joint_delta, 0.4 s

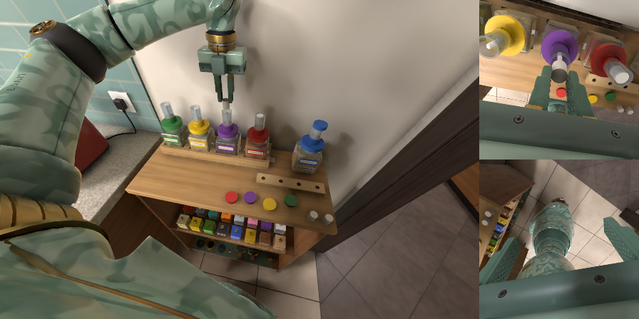R joints 160 74 -110 124 -116 151 -159, 299 -339 323, 0 -1 -100, -49 -87 1, 110. L joints 115 46 -89 87 148 -130 106, 525 278 237, 0 0 -100, 28 -96 0, 20. Torso joints 308. Base. Head 27 48. Camera 148 37 462, 59 31 -74, 46 -89 0

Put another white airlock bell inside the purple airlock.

L496500500503494504500497 B500500500 E500500
